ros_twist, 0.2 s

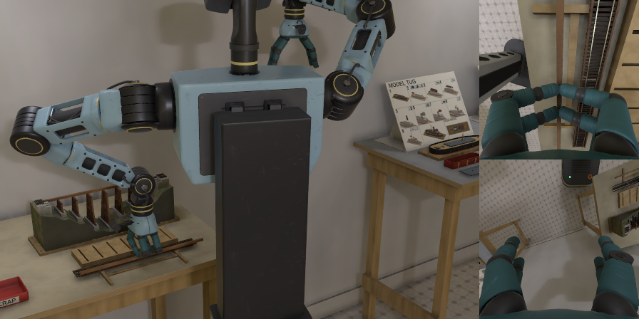R 507 -258 492, 0 0 -100, 0 100 0, 112, tips 19 -66 131, 19 66 131, -19 66 131, -19 -66 131. L 247 229 36, 0 0 -100, 94 33 0, 0, tips 19 7 109, 19 -7 109, -19 -7 109, -19 7 109. Base. Camera -1327 329 881, 92 -21 -34, -23 -97 0

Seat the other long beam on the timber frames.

right_twist: {linear: {x: 0.000, y: 0.000, z: 0.000}, angular: {x: 0.00, y: 0.00, z: 0.00}}
right_gripper: {position: 0.112}
right_thumb: {thumb_x: 0.000, thumb_y: 0.000, thumb_z: 0.000}
right_index: {index_x: 0.000, index_y: 0.000, index_z: 0.000}
right_middle: {middle_x: 0.000, middle_y: 0.000, middle_z: 0.000}
right_ring: {ring_x: 0.000, ring_y: 0.000, ring_z: 0.000}
left_twist: {linear: {x: 0.178, y: 0.063, z: 0.104}, angular: {x: 0.00, y: 0.00, z: 0.00}}
left_gripper: {position: 0.000}
left_thumb: {thumb_x: 0.000, thumb_y: 0.000, thumb_z: 0.000}
left_index: {index_x: 0.000, index_y: 0.000, index_z: 0.000}
left_middle: {middle_x: 0.000, middle_y: 0.000, middle_z: 0.000}
left_ring: {ring_x: 0.000, ring_y: 0.000, ring_z: 0.000}
cmd_vel: {linear: {x: 0.000, y: 0.000}, angular: {z: 0.00}}
